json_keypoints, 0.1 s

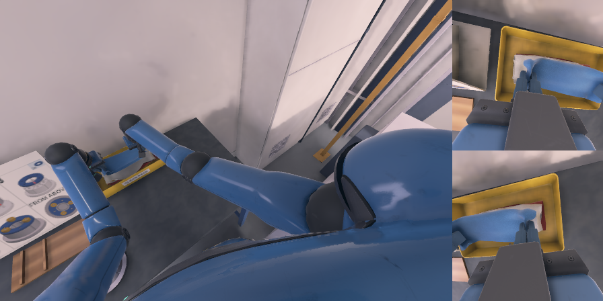R 692 171 110, 31 19 -93, 27 -96 -11, 6. L 645 348 110, 36 4 -93, 26 -96 6, 9. Base. Camera 98 -28 744, 54 -22 -81, -38 -92 0
{"right": {"points": [653.9, 147.9, 221.6, 688.1, 183.5, 111.4, 695.2, 158.5, 108.6]}, "left": {"points": [602.2, 342.7, 222.4, 648.9, 333.5, 111.2, 641.3, 361.7, 109.6]}, "base": [0.0, 0.0, 0.000]}

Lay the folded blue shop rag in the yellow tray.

{"right": {"points": [653.9, 147.7, 203.8, 688.4, 182.2, 93.5, 695.1, 159.0, 91.0]}, "left": {"points": [601.6, 342.8, 203.5, 647.9, 335.5, 92.2, 641.1, 360.7, 90.8]}, "base": [-0.1, 0.0, 0.000]}
